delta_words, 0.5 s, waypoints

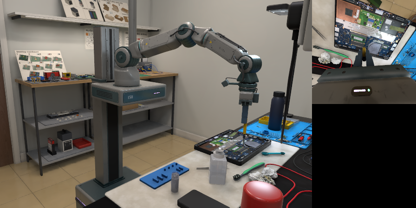R 366 274 929, 1 100 -1, 40 0 92, 10. Base. Camera 409, 1 23 97, 100 -2 0

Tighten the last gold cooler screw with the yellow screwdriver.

R right 1 near 3 tipnear 1 ccw 62 tipleft 1 close 10
